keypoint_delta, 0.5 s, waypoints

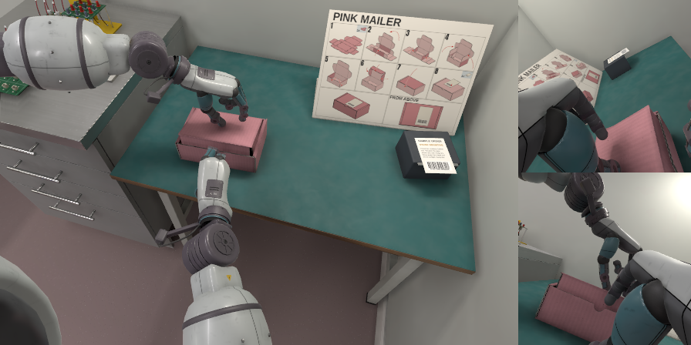R -118 667 476, -11 71 70, 16 -68 71, 38, tips 22 18 153, 21 98 154, 9 54 93. L -72 623 615, 25 97 2, -96 25 -8, 20, tips 23 -29 153, 23 -84 155, 9 -54 93. Base. Camera 740, 0 82 58, 100 0 0

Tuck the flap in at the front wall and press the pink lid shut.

R549479473504487514499508490t500512500i501488500m500500500 L497512494506499500497501500t499499500i500500500m500500499 B500500500
